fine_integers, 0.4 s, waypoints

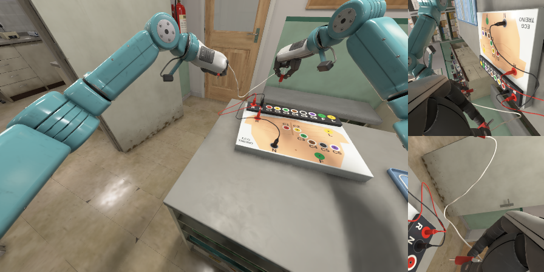R 740 -301 207, 44 -30 -85, 64 77 6, 0, tips 17 37 124, 17 58 125, 7 45 63. L 700 -52 225, 78 -28 -56, 34 94 0, 1, tips 16 -34 124, 16 -56 125, 7 -45 63. Base. Head 0 43. Camera 202 0 390, 73 0 -68, 0 -100 0
73951,-30077,20704,9024,24263,-1791,0,1675,3664,12428,1744,5818,12508,663,4472,6277,70047,-5160,22516,3731,21408,-2007,96,1570,-3440,12400,1603,-5593,12543,672,-4480,6286,0,0,0,7,7512

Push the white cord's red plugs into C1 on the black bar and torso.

75009,-30610,17875,8903,24214,-1717,0,1893,5180,11915,1893,4371,11930,660,4474,6267,70121,-6755,20736,3730,21406,-2007,13,1724,-4430,12102,1704,-4775,12252,669,-4476,6266,-5,-17,-1,30,7495
